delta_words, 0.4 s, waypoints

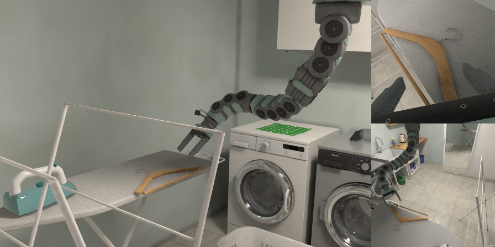R 5 517 1848, -64 71 -30, -42 0 91, 110. Base. Camera 1498, 0 20 98, 100 -1 0

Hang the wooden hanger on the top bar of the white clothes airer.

R left 35 down 37 away 2 tipaway 2 tipright 4 close 40 B500500500
